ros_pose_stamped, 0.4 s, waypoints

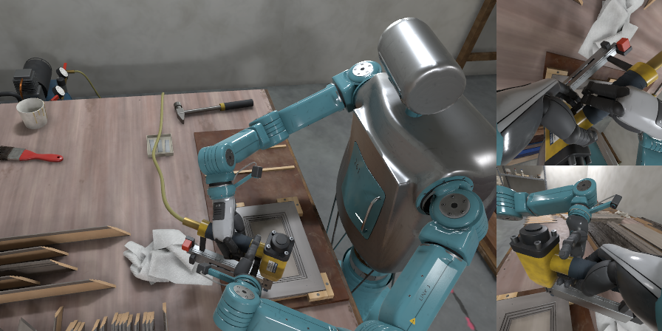R 486 135 968, -48 28 -83, 54 84 -3, 0, tips 14 44 122, 20 52 122, 5 51 121. L 466 151 989, -49 -87 1, -2 2 100, 63, tips 16 -8 124, 21 -85 125, 4 -86 125. Base. Camera 645 662 1784, -19 -69 -70, -98 19 8
right_pose: {position: {x: 0.4863, y: 0.1354, z: 0.9675}, orientation: {x: -0.275, y: -0.917, z: -0.068, w: 0.281}}
right_gripper: {position: 0.0000}
right_thumb: {thumb_x: 0.0141, thumb_y: 0.0444, thumb_z: 0.1219}
right_index: {index_x: 0.0200, index_y: 0.0520, index_z: 0.1221}
right_middle: {middle_x: 0.0046, middle_y: 0.0512, middle_z: 0.1214}
left_pose: {position: {x: 0.4663, y: 0.1511, z: 0.9886}, orientation: {x: 0.679, y: -0.189, z: -0.170, w: 0.689}}
left_gripper: {position: 0.0631}
left_thumb: {thumb_x: 0.0155, thumb_y: -0.0076, thumb_z: 0.1242}
left_index: {index_x: 0.0207, index_y: -0.0855, index_z: 0.1254}
left_middle: {middle_x: 0.0041, middle_y: -0.0858, middle_z: 0.1253}
base: {forward: 0.0000, left: 0.0000, turn_left: 0.000}

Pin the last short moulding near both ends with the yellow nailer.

right_pose: {position: {x: 0.4888, y: 0.1339, z: 0.9564}, orientation: {x: -0.272, y: -0.918, z: -0.068, w: 0.281}}
right_thumb: {thumb_x: 0.0210, thumb_y: 0.0668, thumb_z: 0.1111}
right_index: {index_x: 0.0195, index_y: 0.0344, index_z: 0.1143}
right_middle: {middle_x: 0.0047, middle_y: 0.0488, middle_z: 0.1201}
left_pose: {position: {x: 0.4683, y: 0.1498, z: 0.9690}, orientation: {x: 0.681, y: -0.188, z: -0.168, w: 0.688}}
left_gripper: {position: 0.0625}
left_thumb: {thumb_x: 0.0154, thumb_y: -0.0081, thumb_z: 0.1242}
left_middle: {middle_x: 0.0041, middle_y: -0.0860, middle_z: 0.1255}
base: {forward: -0.0001, left: 0.0000, turn_left: 0.000}
